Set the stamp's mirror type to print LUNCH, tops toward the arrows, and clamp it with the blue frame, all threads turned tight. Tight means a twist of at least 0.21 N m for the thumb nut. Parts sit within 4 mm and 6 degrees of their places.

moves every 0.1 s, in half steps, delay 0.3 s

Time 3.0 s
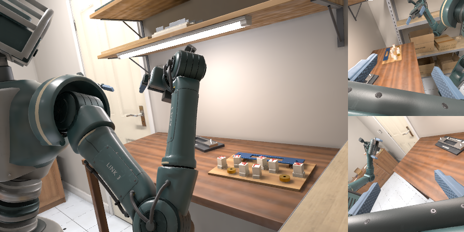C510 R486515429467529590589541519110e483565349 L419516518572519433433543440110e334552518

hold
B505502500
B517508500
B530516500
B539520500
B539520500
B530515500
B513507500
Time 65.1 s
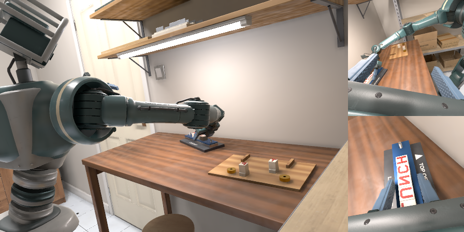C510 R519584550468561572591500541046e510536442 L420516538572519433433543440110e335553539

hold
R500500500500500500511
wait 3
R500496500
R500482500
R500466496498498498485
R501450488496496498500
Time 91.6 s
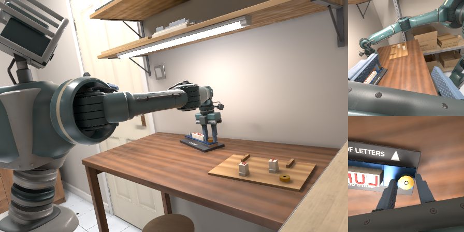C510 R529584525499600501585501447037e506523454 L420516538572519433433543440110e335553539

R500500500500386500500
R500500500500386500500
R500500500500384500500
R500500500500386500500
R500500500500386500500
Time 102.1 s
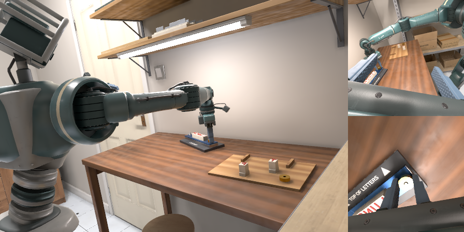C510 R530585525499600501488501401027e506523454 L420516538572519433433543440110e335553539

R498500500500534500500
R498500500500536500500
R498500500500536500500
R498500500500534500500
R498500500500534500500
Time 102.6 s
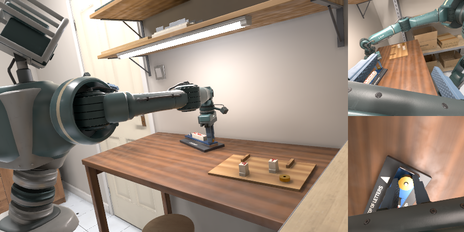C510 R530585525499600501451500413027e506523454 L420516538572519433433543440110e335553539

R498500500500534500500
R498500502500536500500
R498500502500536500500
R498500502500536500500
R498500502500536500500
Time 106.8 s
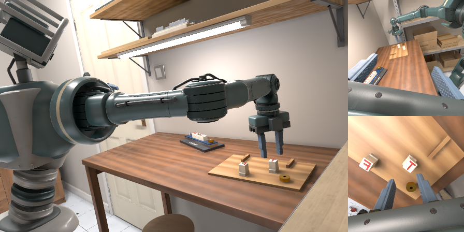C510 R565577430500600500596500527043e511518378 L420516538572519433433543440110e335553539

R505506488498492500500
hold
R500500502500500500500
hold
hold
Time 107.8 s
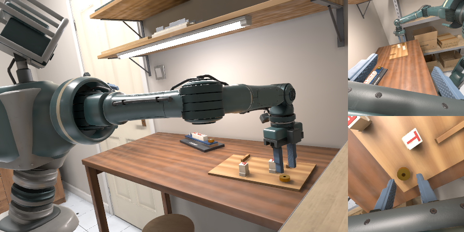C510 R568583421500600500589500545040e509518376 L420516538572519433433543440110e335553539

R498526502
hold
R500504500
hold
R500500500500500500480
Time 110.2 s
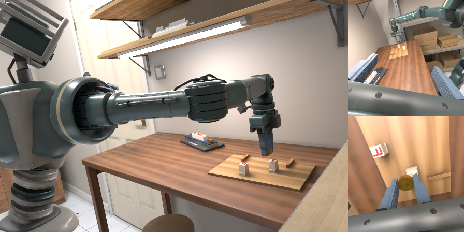C510 R560575444500600500561500579029e514518386 L420516538572519433433543440110e335553539

R469498603500442500500
R471496601500442500500
R471496601500442500500
R469496601500440500500
R469496601500440500500
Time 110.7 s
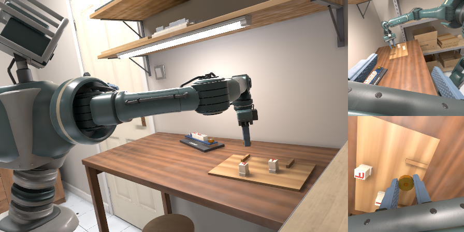C510 R553574471500600501511499599029e518518404 L420516538572519433433543440110e335553539

R469496603502442500500
R472496599502444500500
R474496591500446500500
R479496569500458498500
R486498547500472498500
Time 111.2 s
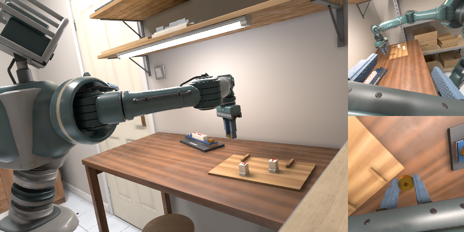C510 R545573496499600501463499593029e518519423 L420516538572519433433543440110e335553539

R495500522
R498500506502496500500
hold
hold
B501501501
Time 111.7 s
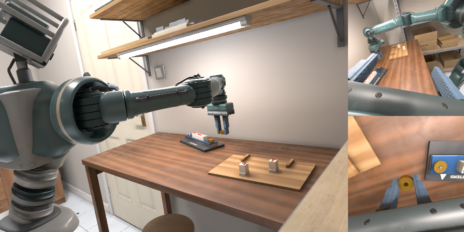C510 R541573509500600501439499579029e514518439 L420516538572519433433543440110e335553539

B506505510
B514512527
R500500504498500500500 B524520546
B530526557
B533529561
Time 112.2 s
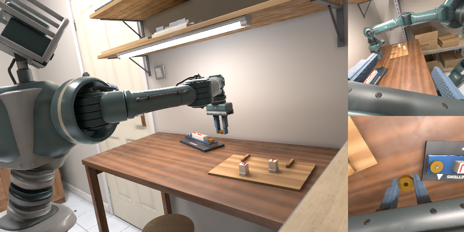C510 R538573517499600503436498577029e513519446 L416515542574520436435543438110e331553540

R498498500 B531527557
B525522546
B515513530
hold
hold
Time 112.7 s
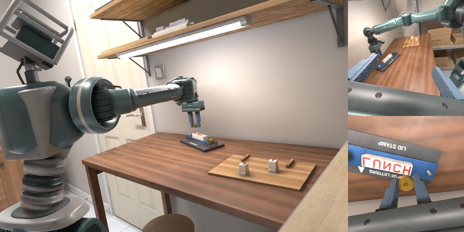C510 R512573568500600501422499562029e502518493 L387516568586519452449543426110e305553547

hold
hold
hold
hold
hold
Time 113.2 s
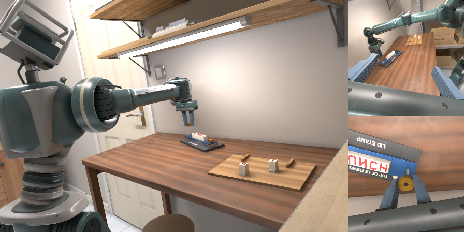C510 R509573571499600501420499561029e500518496 L385516568587519454450543425110e302553547

hold
hold
R500510502
R500522504
R498528504
R498526504
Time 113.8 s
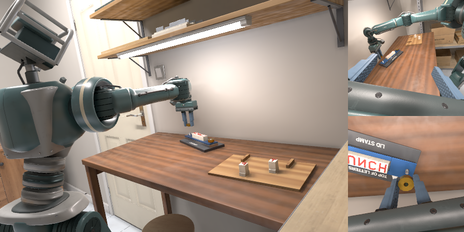C510 R509574572499600501420499561029e500519497 L384516569587519454450543425110e302553547

R500516502
hold
hold
hold
hold
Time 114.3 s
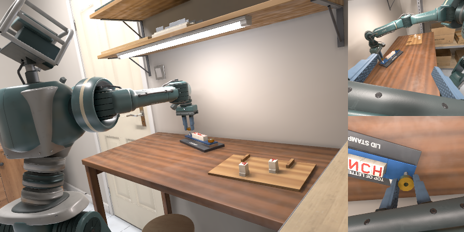C510 R509579572499600501420499561029e500521498 L384516569587519454450543425110e302553547

R498502498
R498504498
R498506498
R498508498
R498508498
R498510498
R498510498
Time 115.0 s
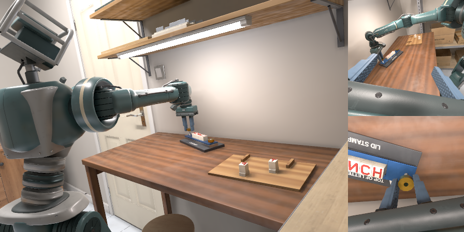C510 R508580572499600501421499561029e500521497 L384516569587519454450543425110e302553547

R498510500
R498510500
R500510500
R500510500
R500510500
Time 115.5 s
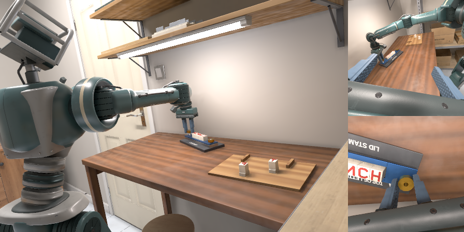C510 R508583572500600501421499561029e500523497 L384516569587519454450543425110e302553547

R498508500
R500500500
hold
hold
hold
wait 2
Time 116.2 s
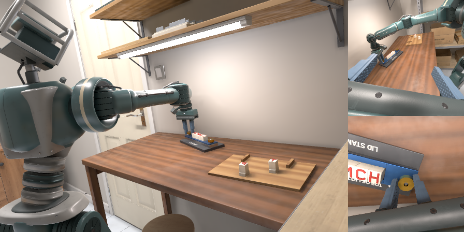C510 R508584572500600501421499561029e500523497 L384516569587519454450543425110e302553547

R498500498500542500504
R498500498500584500500
R498500498500602502500
R498500498500602502500
R498500498500604500500
R498500498500600500500
R498500498502578500500
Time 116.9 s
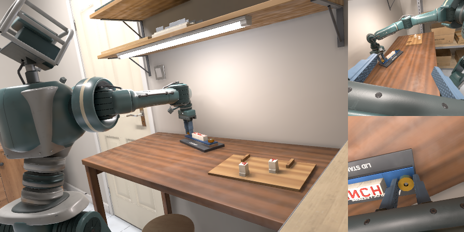C510 R508584572500600501474499597029e500523497 L384516569587519454450543425110e302553547

R500500498502552500500
R500500498500538500500
R498500498500534500500
R498500498500534500500
R498500496500536500500
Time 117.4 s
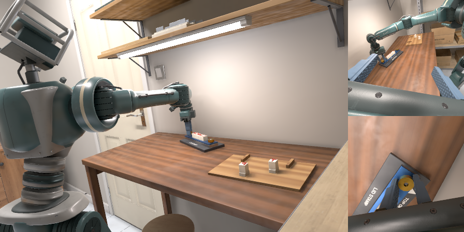C510 R508584572500600501536499593029e500524497 L384516569587519454450543425110e302553547

R498500496500536500500
R498500496500534500500
R498500496500534500500
R498500496500534500500
R498500496500536500500
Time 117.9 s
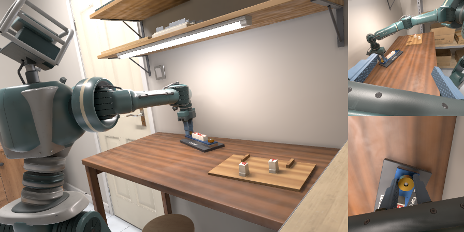C510 R508584572500600501563500578029e500524497 L384516569587519454450543425110e302553547

R498500496500536500500
R498500496500536500500
R498500496500534500500
R498500496500534500500
R498500496500534500500
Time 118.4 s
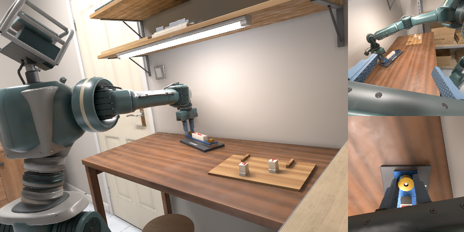C510 R508584572500600501584500555029e500524497 L384516569587519454450543425110e302553547

R498500496500534500500
R498500496500526500510
R498500496500476500508
R500498498500420500500
R500500500498392500500
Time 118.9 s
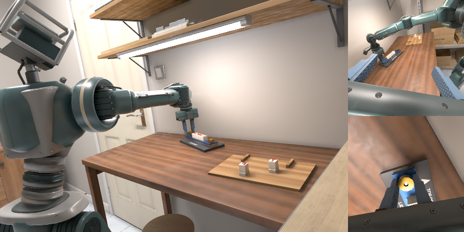C510 R508584572499600501596500529034e500524497 L384516569587519454450543425110e302553547

R500500502498386500500
R500500502500386500500
R500500500500386500500
R500500498500384500500
R500500500498386500500
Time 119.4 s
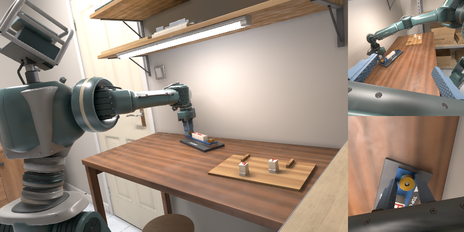C510 R508584572499600501538499593037e500524497 L384516569587519454450543425110e302553547

R500500500498386500500
R500500500500386500500e502492500
R500500500500386500500
R502498500500400500488
R500498500500478500500
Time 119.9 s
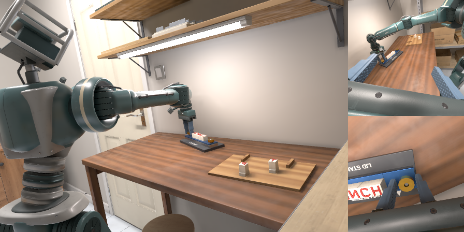C510 R508584571499600501438499579037e500524497 L384516569587519454450543425110e302553547

R500500500500562500500
R500502500500606500500
R500502500500616500500
R500502500500614500494
R500502498500610500500
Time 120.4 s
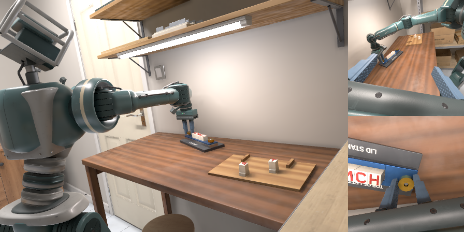C510 R508584571499600501432499573029e500523497 L384516569587519454450543425110e302553548

R500500498500584500500
R500500498500556500500
R500500498500542500500
R500500498500538500500
R500500496500538500500
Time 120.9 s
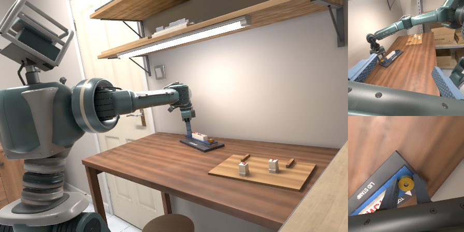C510 R508584572499600501519500598029e500524497 L384516569587519454450543425110e302553548

R500500496502538500500
R500500496502538500500
R500500496500538500500
R500500496500538500500
R500500496500536500500
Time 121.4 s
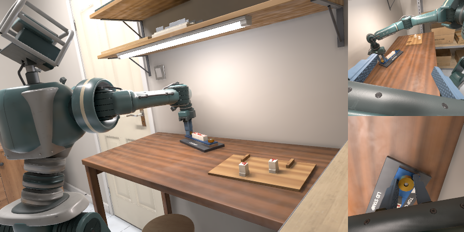C510 R508584572499600501551499586029e500524497 L384516569587519454450543425110e302553548

R500500496500536500500
R500500496498542500500
R500500496500570500500
R500500496500582500510
R500500494498518500508
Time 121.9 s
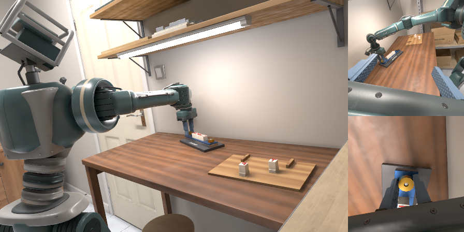C510 R508584572499600501575500566029e500524497 L384516569587519454450543425110e302553548

R498500498498438500500e498494500
R500500500500394500500
R500500502500386500500
R500502500500384500500
R500500500500392500500
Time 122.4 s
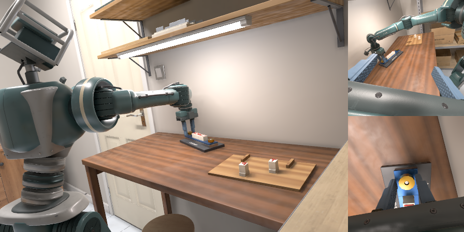C510 R508584571499600501579500561037e500524497 L384515569587519454450543425110e302553547

R500500500500418500500
R500498500500444500500
R500500500500458500500
R500500500498462500500
R500500500498464500500
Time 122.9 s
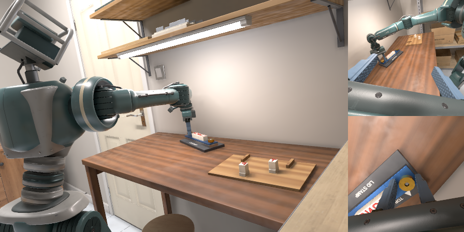C510 R508584571499600501498499600037e500524497 L384516569587519454450543425110e302553547

R500500500500456500500
R500500500500430500500
R500500500500404500500
R500500500500390500500
R500500500500402500488
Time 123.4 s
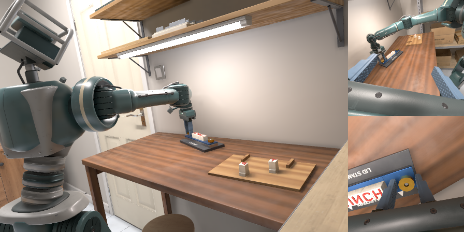C510 R508584571499600501454499589037e500524497 L384516569587519454450543425110e302553547

R500500500500478500500
R500500500500562500500
R500500500500606500500
R500500500500616500500
R500500500500616500494
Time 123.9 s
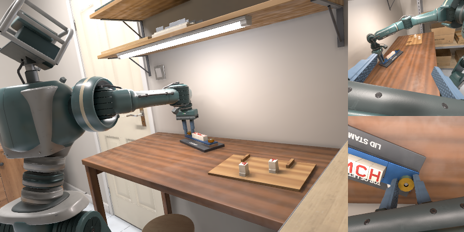C510 R508584571499600501418499558029e500524497 L384516569587519454450543425110e302553547

R500500498500608500500e502492498
R500500498500584500500
R500500498500556500500
R500500498500542500500
R500500498500538500500
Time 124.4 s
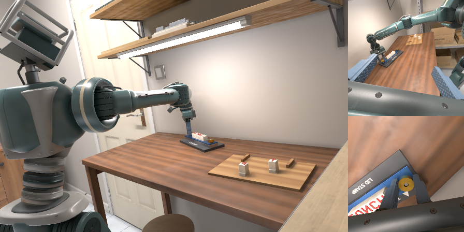C510 R508584572499600501505499600029e500524497 L384516569587519454450543425110e302553547

R500500496500538500500
R500500496500538500500
R500500496500536500500
R500500496500536500500
R500500496500538500500
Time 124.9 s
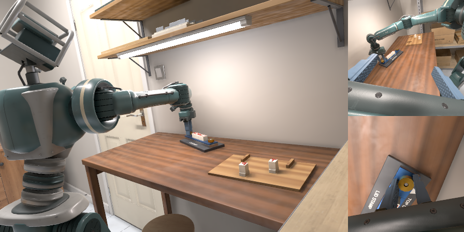C510 R508584572499600501545500589029e500523497 L384516569587519454450543425110e302553548

R500500496500538498500
R500500496500538498500
R500500496500542500500
R500500496500568500500
R500500496500588500510
